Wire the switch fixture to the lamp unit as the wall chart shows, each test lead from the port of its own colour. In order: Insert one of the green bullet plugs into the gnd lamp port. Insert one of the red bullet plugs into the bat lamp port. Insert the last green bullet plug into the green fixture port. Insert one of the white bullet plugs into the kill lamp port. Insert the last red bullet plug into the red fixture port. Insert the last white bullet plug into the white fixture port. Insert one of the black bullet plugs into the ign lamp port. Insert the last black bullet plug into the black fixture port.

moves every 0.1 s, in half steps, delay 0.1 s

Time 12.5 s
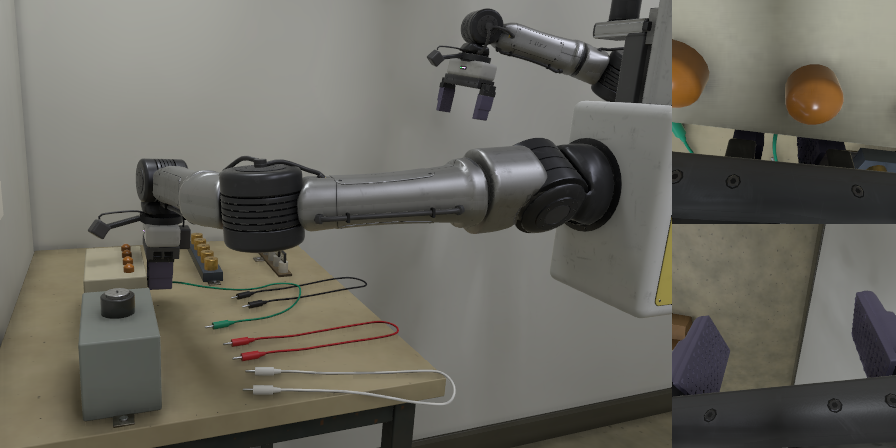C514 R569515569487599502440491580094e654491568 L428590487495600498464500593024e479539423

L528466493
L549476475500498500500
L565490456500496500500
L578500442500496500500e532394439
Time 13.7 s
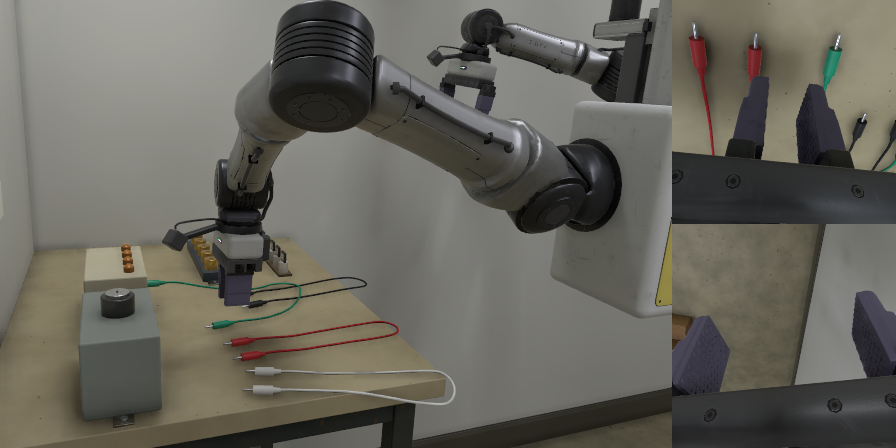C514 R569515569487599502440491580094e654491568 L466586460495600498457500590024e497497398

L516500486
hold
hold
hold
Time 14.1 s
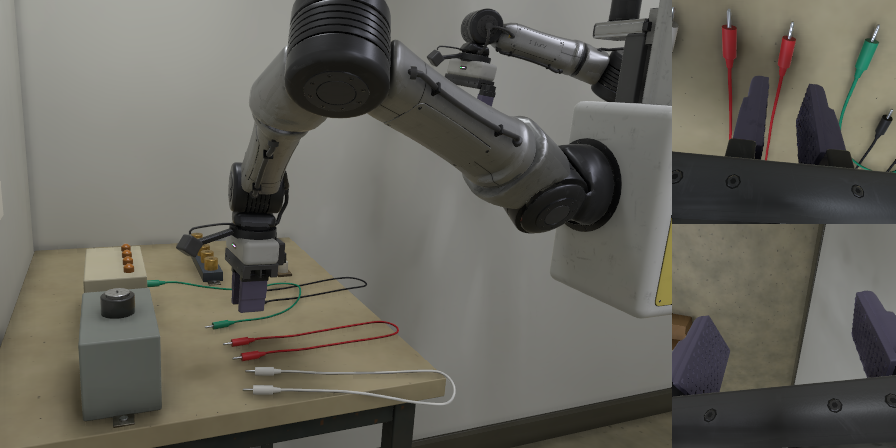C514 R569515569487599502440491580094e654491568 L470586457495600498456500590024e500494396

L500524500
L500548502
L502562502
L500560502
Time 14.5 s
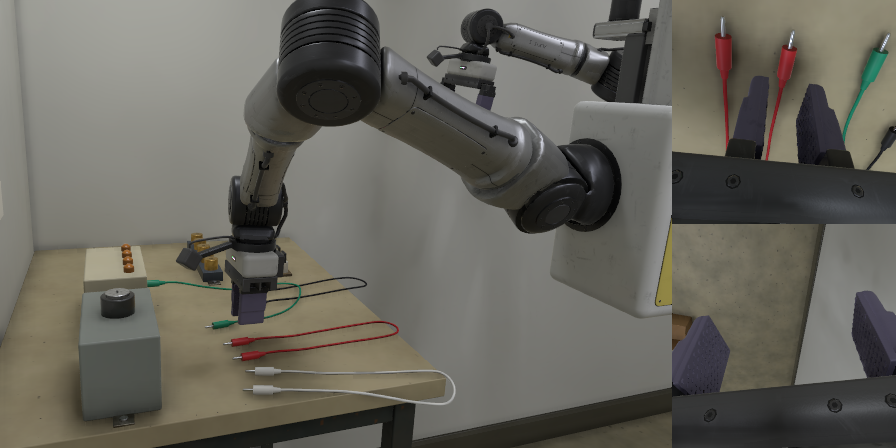C514 R569515569487599502440491580094e654491568 L470592457495600498456500590024e498496397

L500546500
L500530500
L500516500
hold
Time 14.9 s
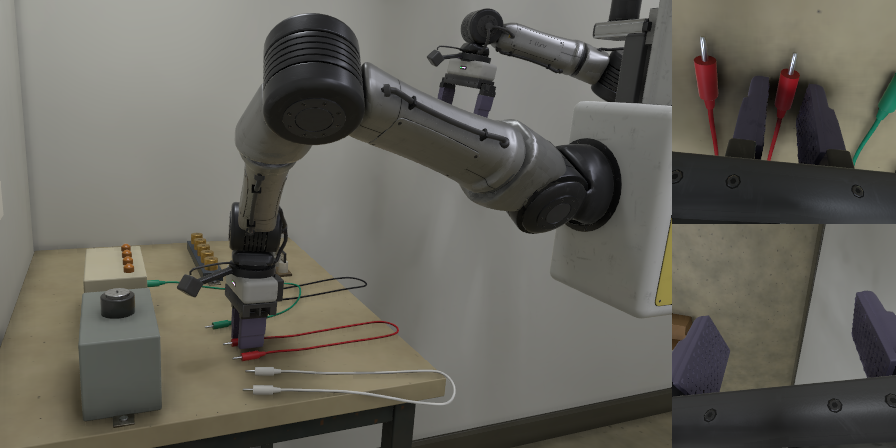C514 R569515569487599502440491580094e654491568 L470601457495600498456500590024e494501400

L500502498500500500475
hold
hold
hold
hold
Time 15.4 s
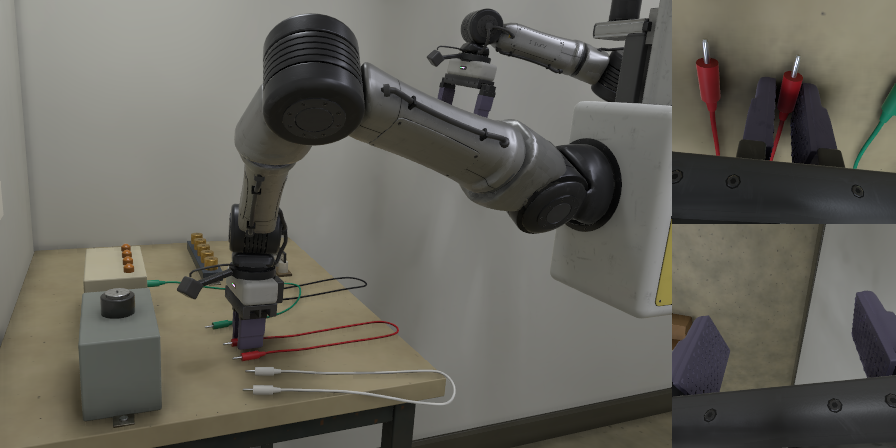C514 R569516569487599502440491580094e654491568 L471601456495600498456500590012e494501400

hold
L500498502
L500476502
L498448502
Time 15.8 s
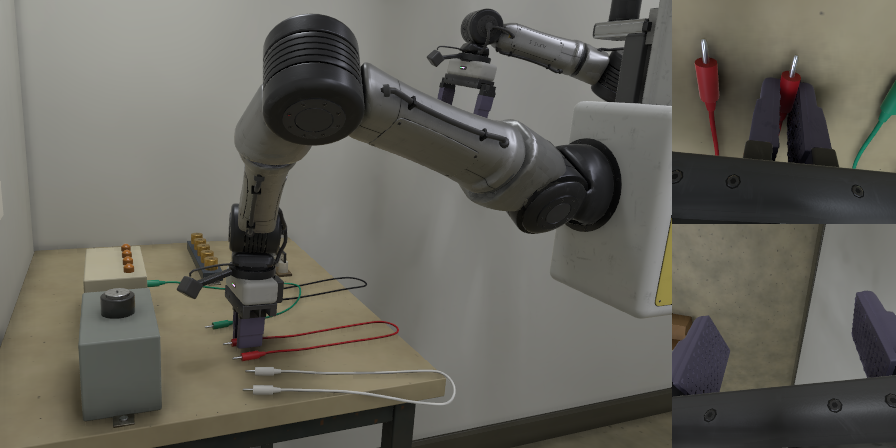C514 R569515569487599502440491580094e654491568 L471601457495600498456500590010e494501400

L486426510
L469424523500502500500e510492490
L443448542500506500500
L422480560500508500500
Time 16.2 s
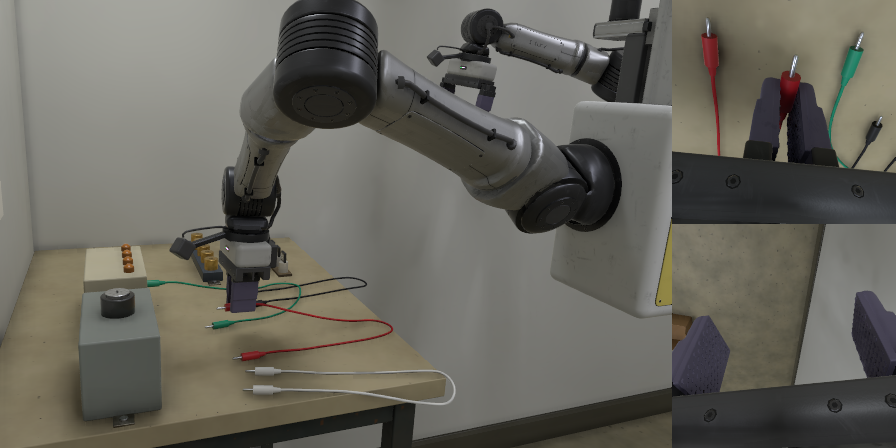C514 R569515569487599502440491580094e654491568 L466586460495600498457500590010e497497398

L412498570500506500500
L412500570500506500500
L416502562500508500500
L425508554500506502500
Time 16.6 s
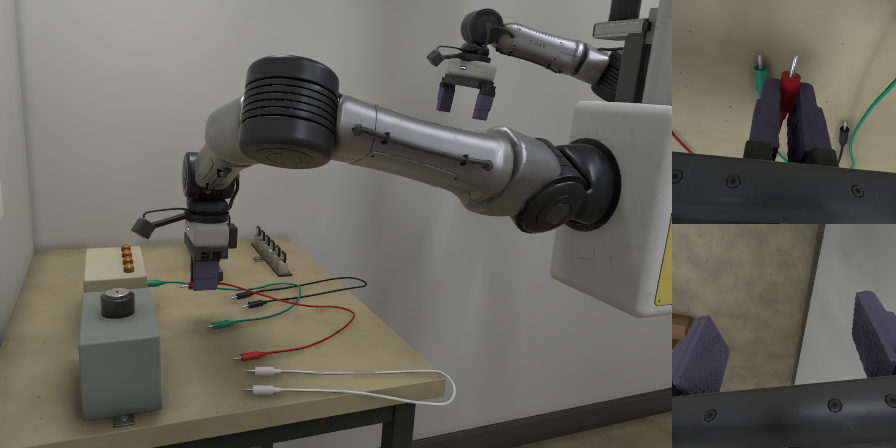C514 R569515569487599502440491580094e654491568 L448585474496600498462500592010e488510406

L443522532500504502500
L464532511
L474526497
L480512493
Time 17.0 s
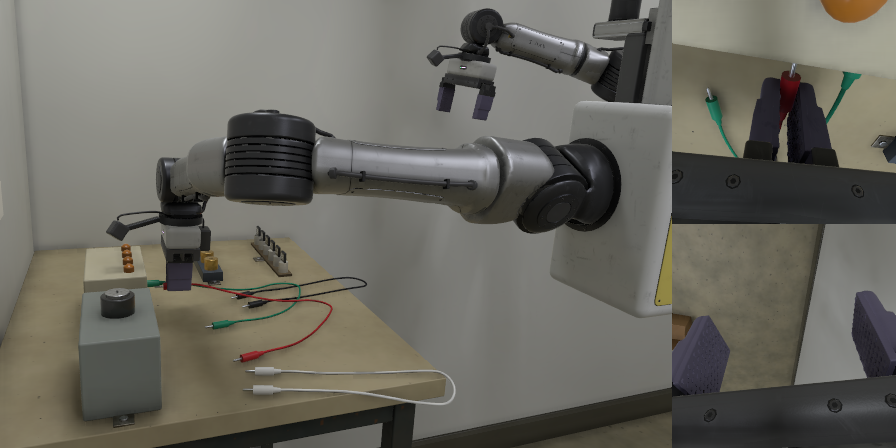C514 R569515569487599502440491580094e654491568 L437589480496600498464500593010e482524413

L488502496
L494500498
hold
hold
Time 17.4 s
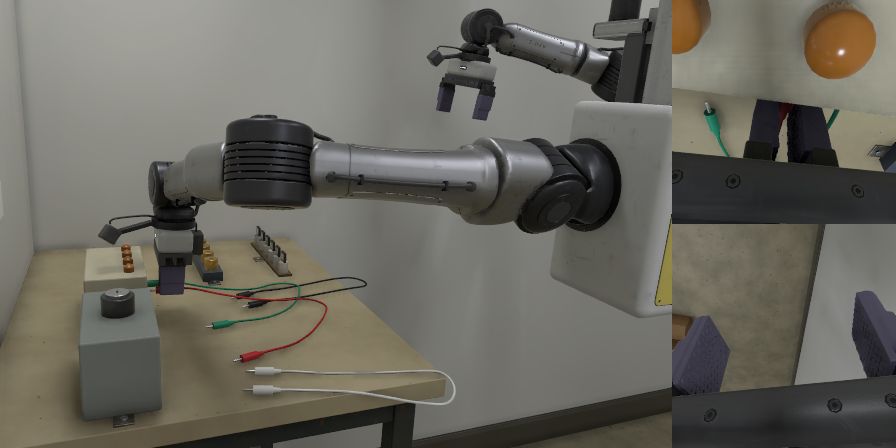C514 R569515569487599502440491580094e654491568 L435590479495600498464500593010e482525414

L498502498
L492502498
L490500496
L490498496
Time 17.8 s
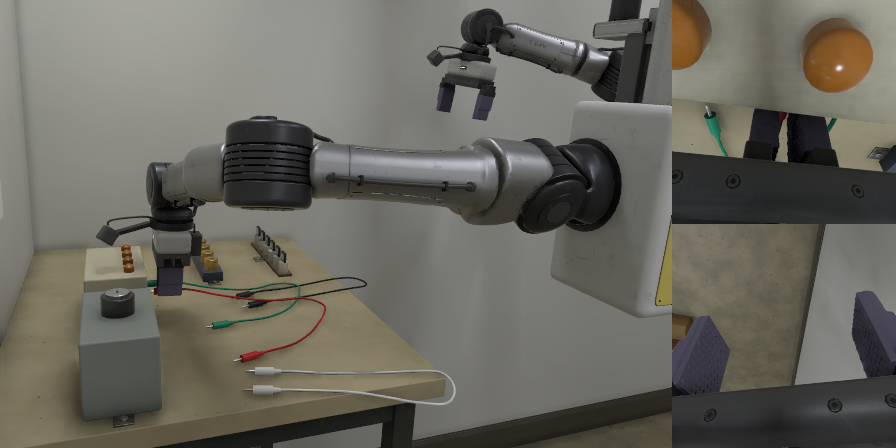C514 R569515569487599502440491580094e654491568 L434591479495600498464500593010e482525414

L486498494
L482498492
L478496489
L476496487
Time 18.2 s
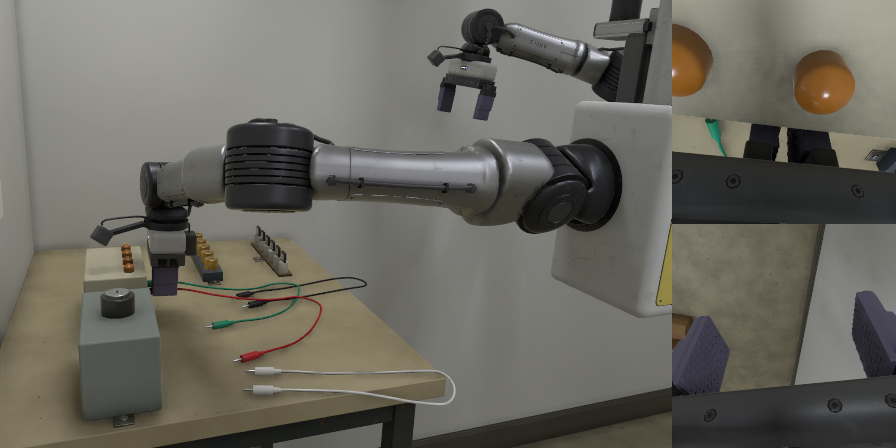C514 R570515569487599502440491580094e654491568 L432590478496600499464500593010e482526415

L472496485
L470494483
L474494485
L478494487
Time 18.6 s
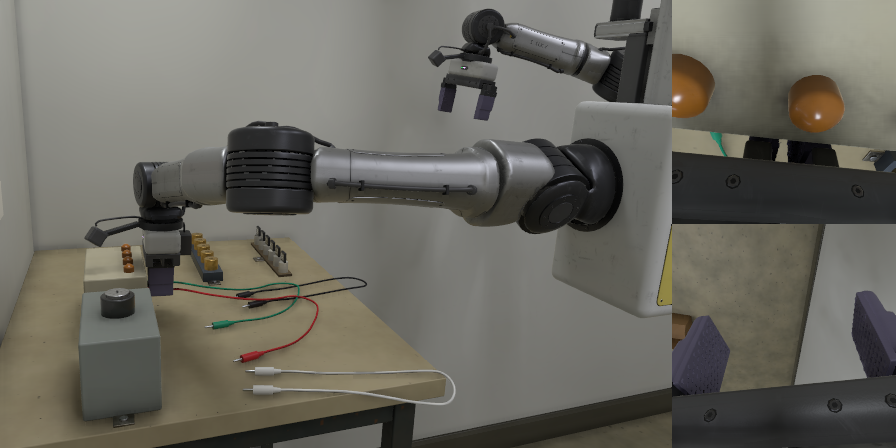C514 R570515569487599502440491580094e654491568 L431590477497600499465500593010e482527415

L486498492
L496500498
L500500500
L502500500
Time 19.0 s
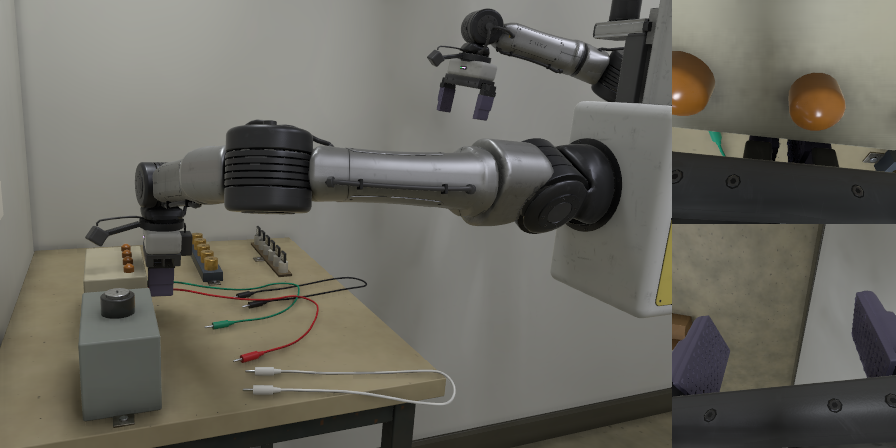C514 R569515569487599502440491580094e654491568 L431590477496600498464500593010e482527415

hold
L504500500
hold
hold
L504500500500500500514
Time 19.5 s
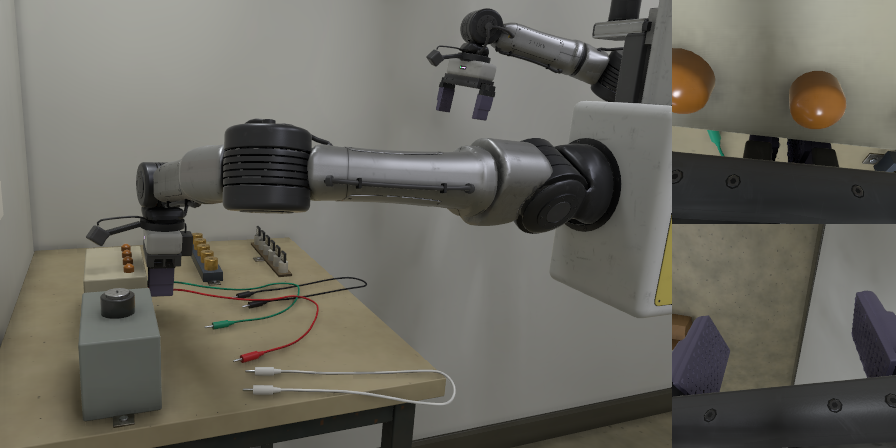C514 R569515569487599502440491580094e654491568 L431590477495600498464500593010e482527415

hold
hold
hold
hold
hold
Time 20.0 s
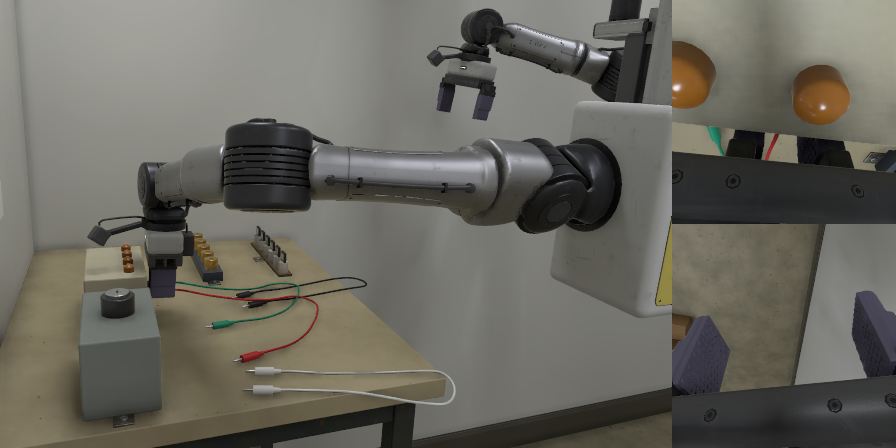C514 R569515569487599502440491580094e654491568 L432590478495600498464500593024e482526415

L504490502
L512474504
L530468503500496500500
L552478493500492500500
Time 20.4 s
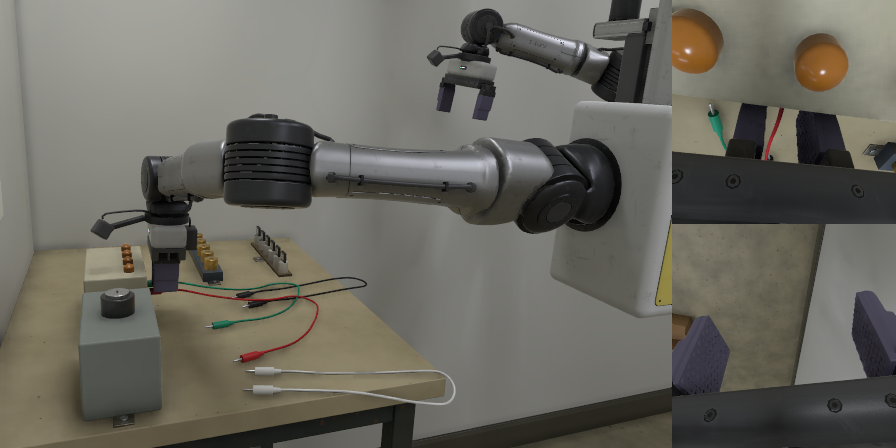C514 R569515569487599502440491580094e654491568 L435586478495600498463500593024e482523413

L574490484500488500500
L587500478500484500500
L585506476500484498500e525448471
L575506480500486498500e523462473
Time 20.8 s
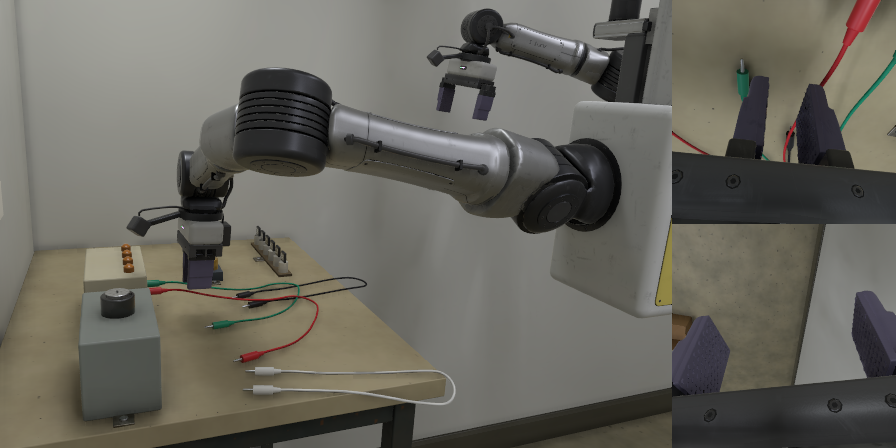C514 R569515569487599502440491580094e654491568 L451586474495600498454500589024e487510407

L556504485500490500500
L536502491500494500500
L518500494
L506500498
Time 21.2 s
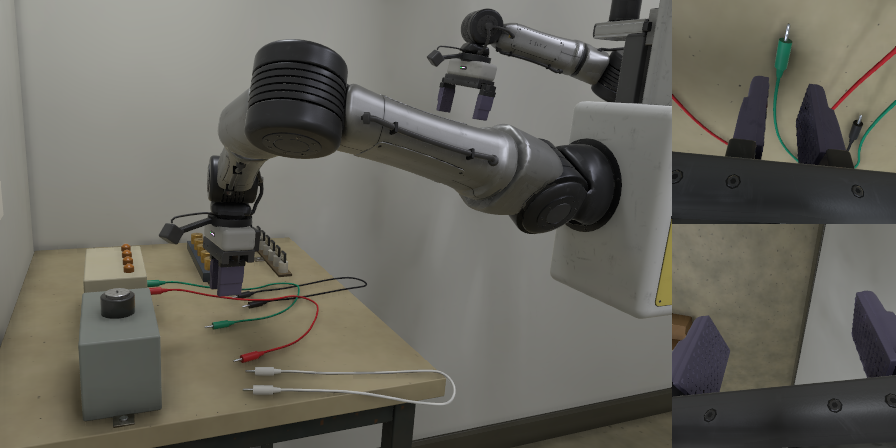C514 R569515569487599502440491580094e654491568 L460586472495600497450500586024e490506404

hold
hold
L500524502
L500548502
L500560502
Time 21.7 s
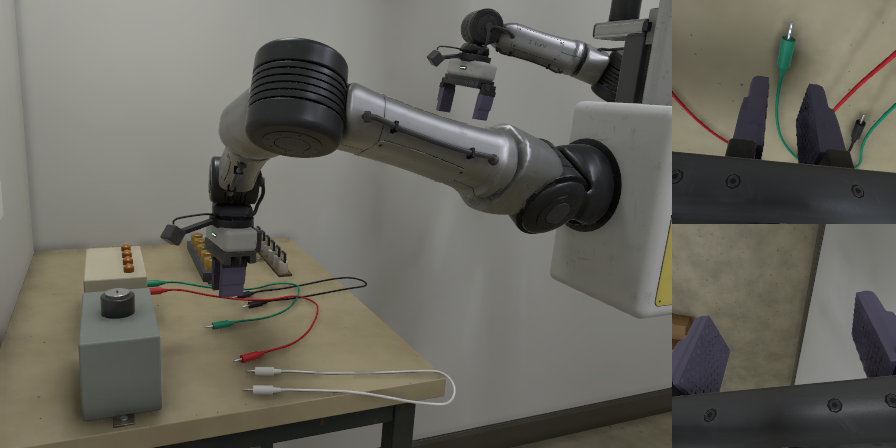C514 R569515569487599502440491580094e654491568 L460588472495600497450500586024e490507404

L500558500
L500548500
L500532500
L500516500
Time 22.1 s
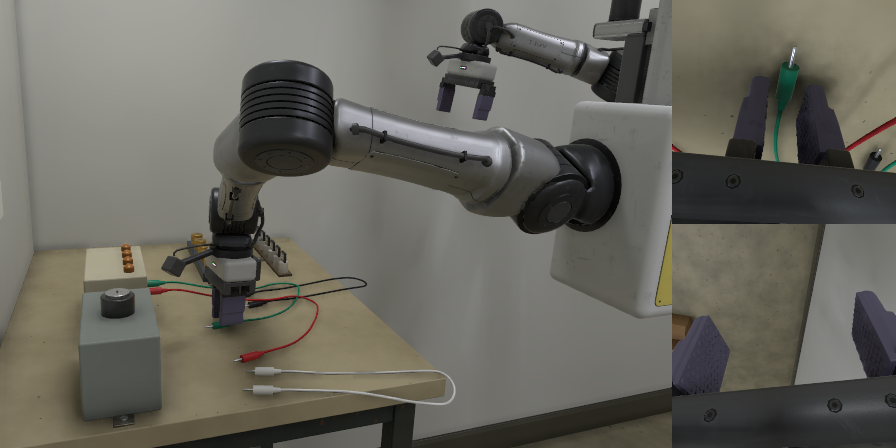C514 R569515569487599502440491580094e654491568 L460600472495600497450500586024e486513408

hold
hold
L500502500500500500476
hold
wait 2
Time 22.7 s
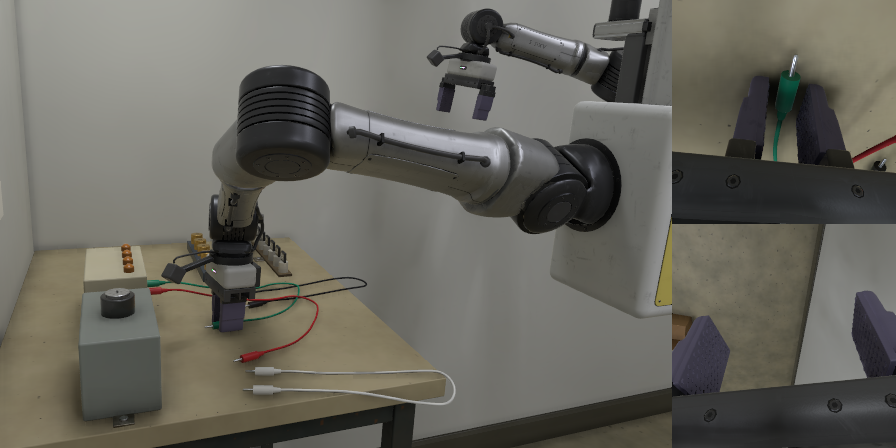C514 R569515569487599502440491580094e654491568 L460601472496600497450500586024e486513408

hold
hold
hold
hold
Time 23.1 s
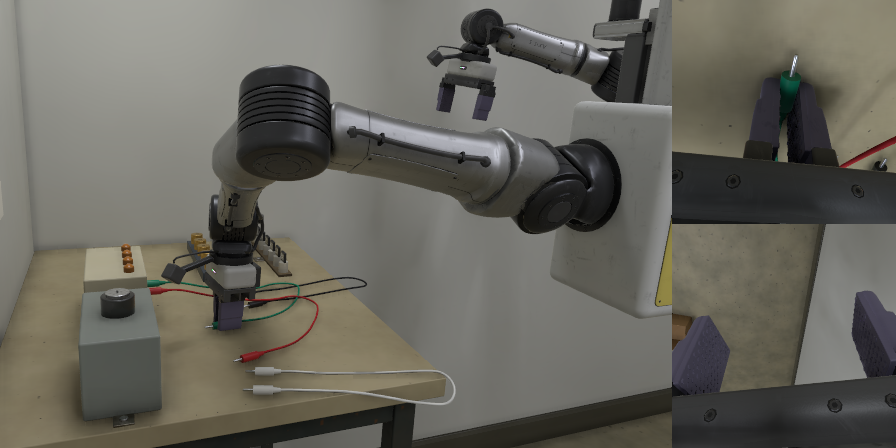C514 R569515569487599502440491580094e654491568 L460601472496600497450500586010e486513408

L500488500
L500464500
L496438494
L493422478500504500500
L485432452500508500500
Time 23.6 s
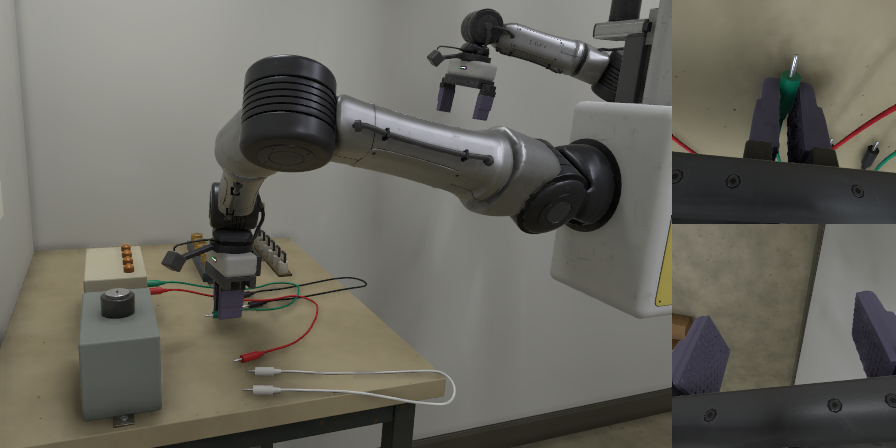C514 R569515569487599502440491580094e654491568 L460594471495600497450500586010e488509406

L476464421500514500500
L471490405500518500500
L471500405500520500500
L474512427500514500500
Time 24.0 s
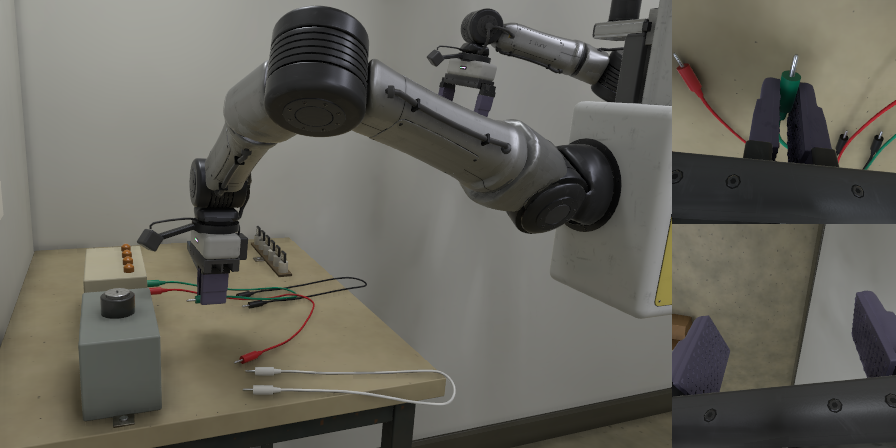C514 R569515569487599502440491580094e654491568 L455585457495600498458500591010e496498399

L477528457
L480530481498502500500
L480518491
L484506496
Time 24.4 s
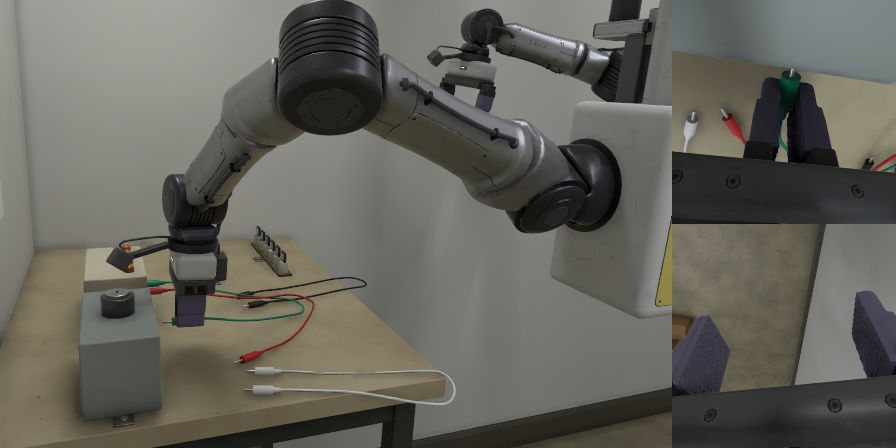C514 R569515569487599502440491580094e654491568 L450590446495600498464500593010e498498396

hold
hold
hold
L496498498
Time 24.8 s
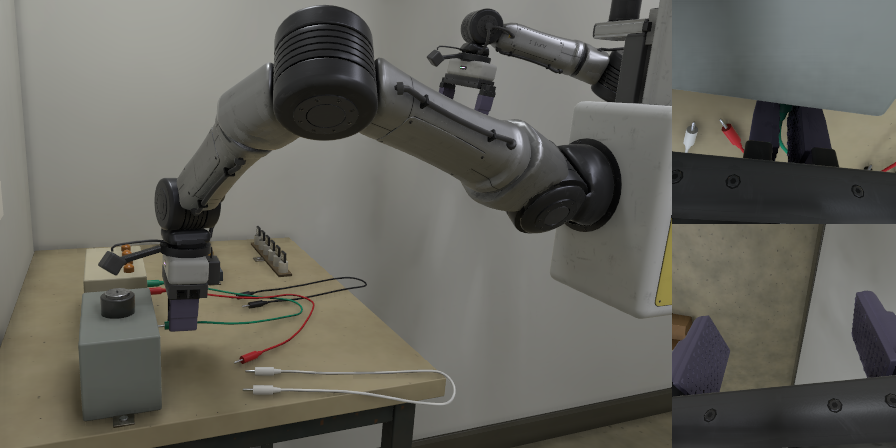C514 R569515569487599502440491580094e654491568 L448590446495600498464500593010e497499397

L492498496
L490498496
L490498496
L486498494
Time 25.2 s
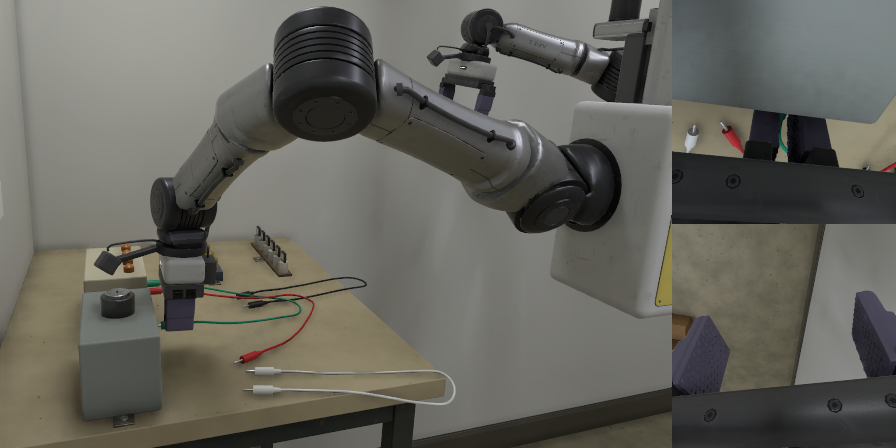C514 R569515569487599502440491580094e654491568 L447590445495600498464500593010e497500397

L480496491
L476494489
L476494489
L472492487
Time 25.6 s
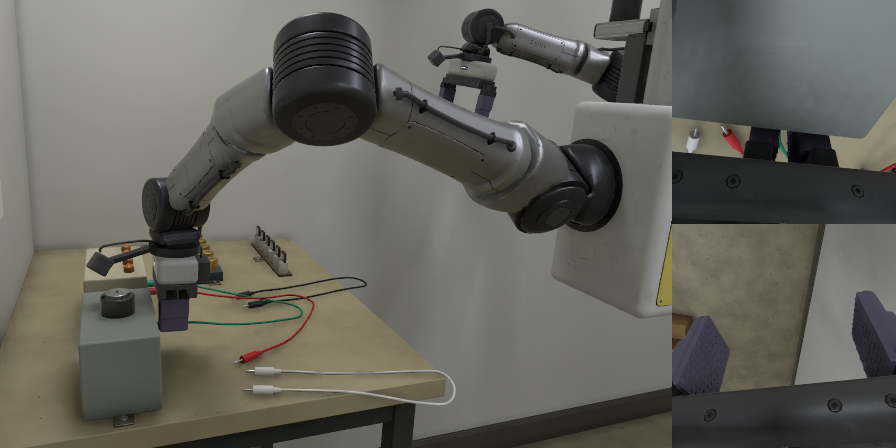C514 R570515569487599502440491580094e654491568 L445590444497600499464500593010e496501397

L472490485
L476490487
L478492487
L486494494
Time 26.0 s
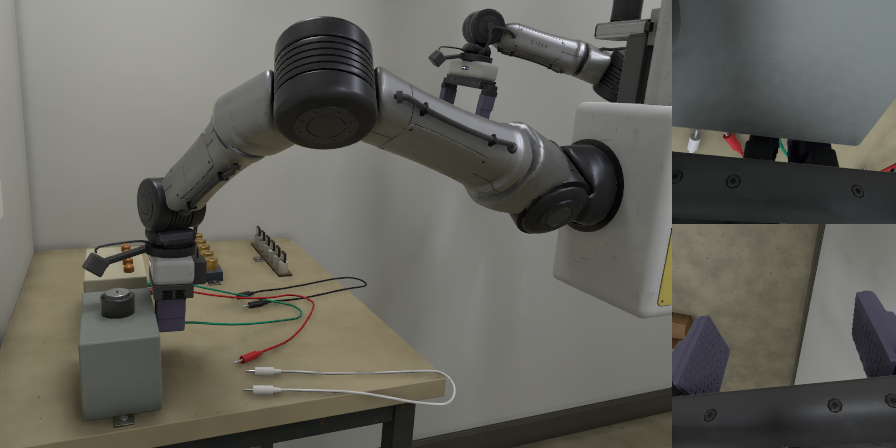C514 R570515570487599502440491580094e654491568 L444590444497600499464500593010e496501397

L494498498
L500500500
L502500500
hold
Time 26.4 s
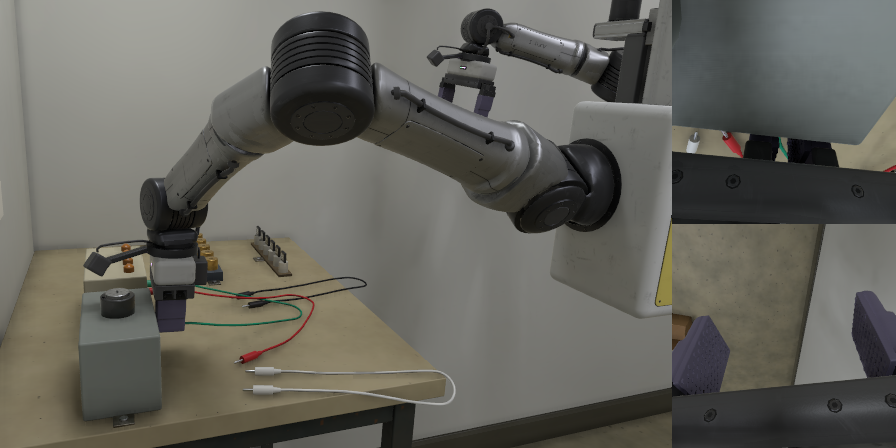C514 R569515569487599502440491580094e654491568 L444590444495600498464500593010e496501397

hold
L504498500500500500514
hold
hold
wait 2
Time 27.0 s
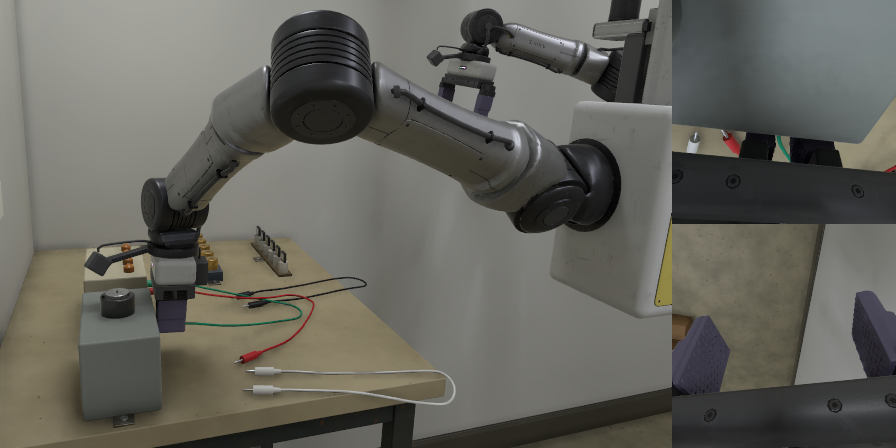C514 R569515569487599502440491580094e654491568 L444590444495600498464500593018e496500397

hold
L504492502e504502492
L512474504
L530468501500502500500
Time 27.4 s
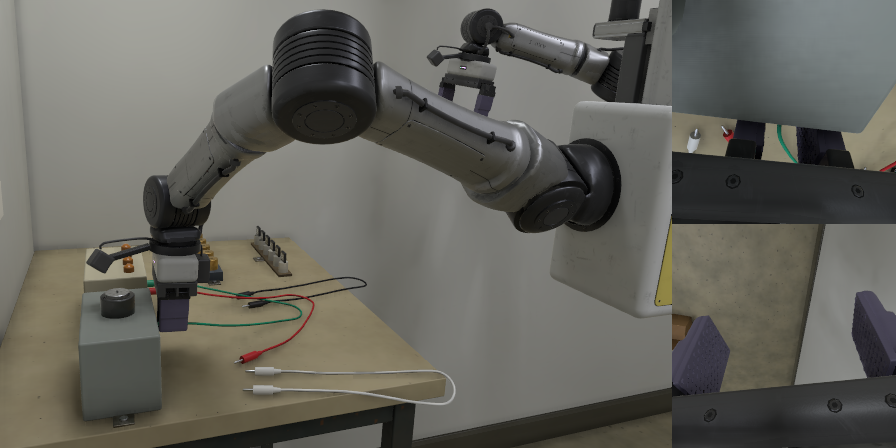C514 R569515569487599502440491580094e654491568 L445589444495600498464500593024e497500396

L552478491500508500500
L573492482500516500500
L585500472500520500500
L591504470500522498500
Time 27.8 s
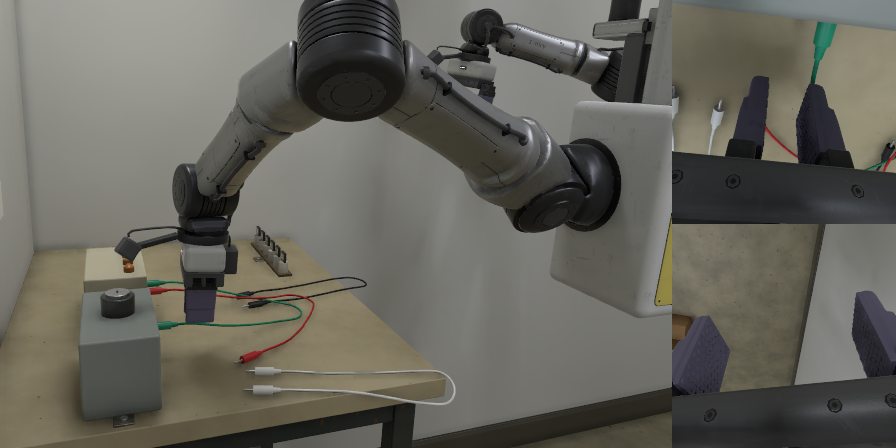C514 R569515569487599502440491580094e654491568 L457585442494600498472500596024e503494392

L593504470500522498500
L585504472500520500500
L573504476500518500500
L557502481500514498500
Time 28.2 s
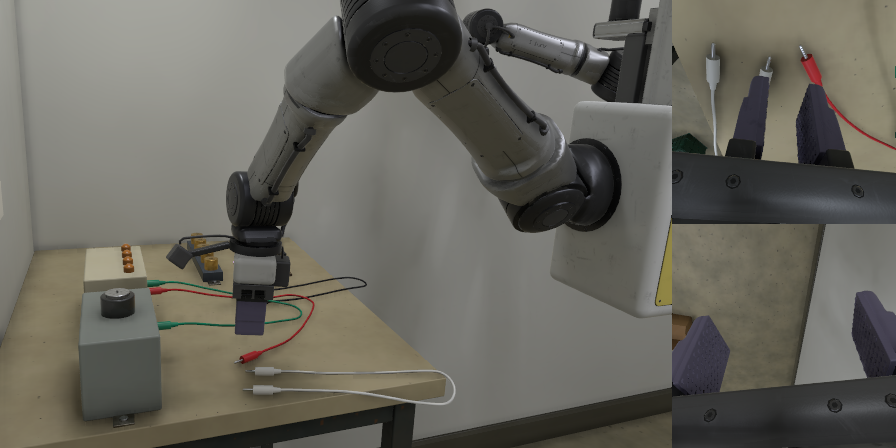C514 R569515569487599502440491580094e654491568 L478586435494600499488500599024e515485386

L536502489500508498500
L518500494500504500500
L506500498
hold
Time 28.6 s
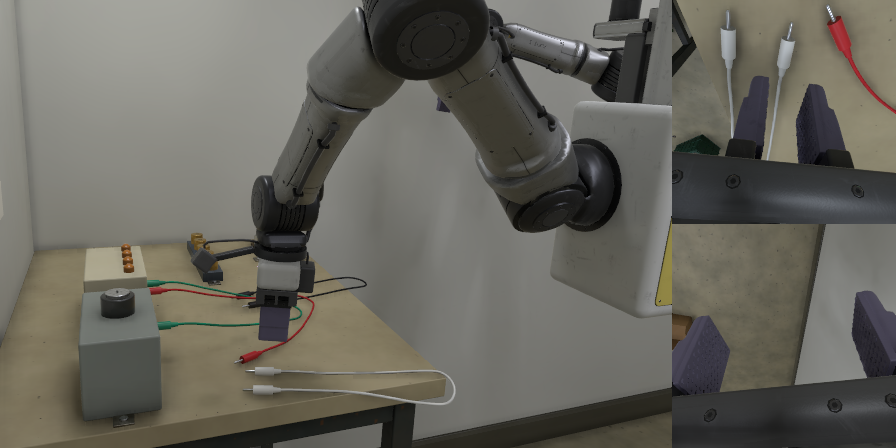C514 R569515569487599502440491580094e654491568 L483586433494600500493500600024e518483385

hold
L500524500
L502548502
L502560502
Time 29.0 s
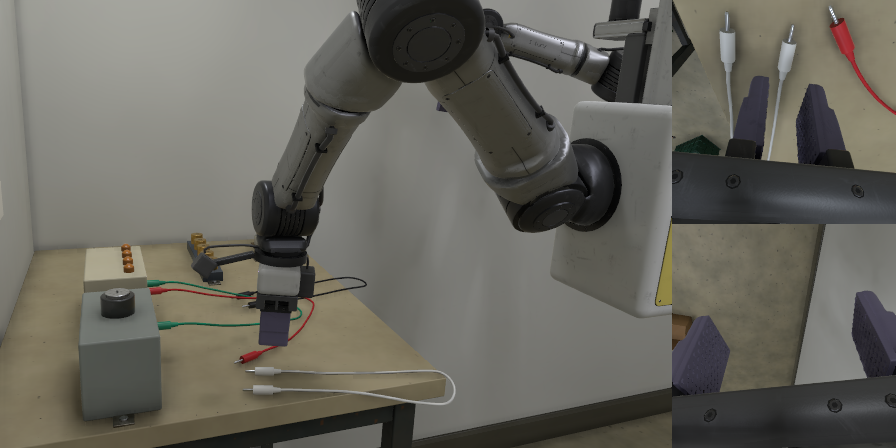C514 R569515569487599502440491580094e654491568 L483589433494600500492500600024e517484385

L500558500
L500546500e472532505
L500532500
L500516500
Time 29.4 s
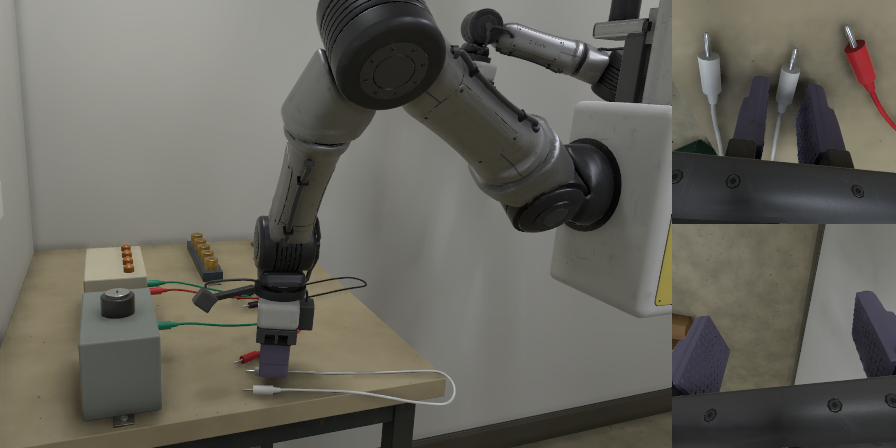C514 R569515569487599502440491580094e654491568 L483600434495600500492500600024e509490387

hold
hold
L500502500500500500476
hold
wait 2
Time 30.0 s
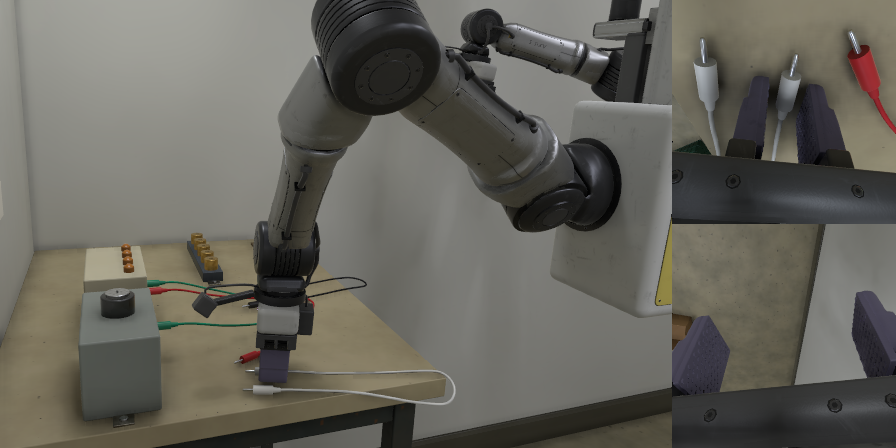C514 R569515569487599502440491580094e654491568 L483601434495600500492500600024e508492388

hold
hold
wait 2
L500498500
L500478500
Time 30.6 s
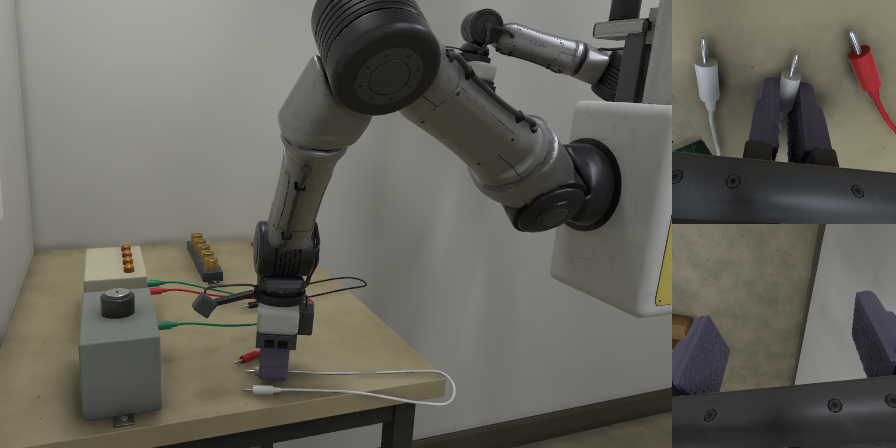C514 R569515569487599502440491580094e654491568 L483601433495600500492500600010e508492388

L500454502
L492432508
L479424519500498500500
L457446541500490500500
